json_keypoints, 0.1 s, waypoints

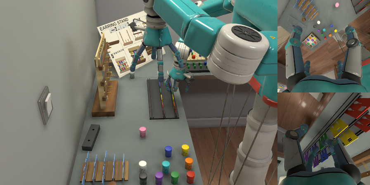R 308 -300 74, 11 -1 -99, 98 -15 11, 72, tips 0 -58 123, 1 0 119, 0 28 124, -30 0 123. L 457 120 428, 0 0 -100, 1 -100 0, 126, tips 0 73 123, 73 0 123, 0 -73 123, -73 0 123. Base. Camera 559 861 812, -5 -84 -54, -100 8 -3
{"right": {"points": [294.5, -298.8, 192.9, 262.7, -293.2, 68.4, 353.3, -307.0, 78.8], "thumb": [0.0, -57.5, 123.4], "index": [1.0, 0.0, 118.7], "middle": [0.0, 28.0, 123.6], "ring": [-29.9, 0.0, 123.0]}, "left": {"points": [456.9, 119.8, 547.9, 457.8, 46.7, 427.9, 455.7, 192.8, 427.9], "thumb": [0.0, 72.7, 123.1], "index": [72.8, 0.0, 123.1], "middle": [0.0, -72.8, 123.1], "ring": [-72.8, 0.0, 123.1]}, "base": [0.0, 0.0, 0.000]}

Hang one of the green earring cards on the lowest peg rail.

{"right": {"points": [301.6, -299.4, 179.2, 266.5, -293.5, 55.6, 357.5, -307.4, 63.6], "thumb": [0.0, -57.4, 123.1], "index": [0.8, 0.0, 118.7], "middle": [0.0, 28.1, 123.5], "ring": [-30.0, 0.0, 123.0]}, "left": {"points": [457.1, 119.9, 548.2, 457.0, 46.8, 428.3, 456.9, 192.9, 428.2]}, "base": [0.0, -0.1, 0.001]}
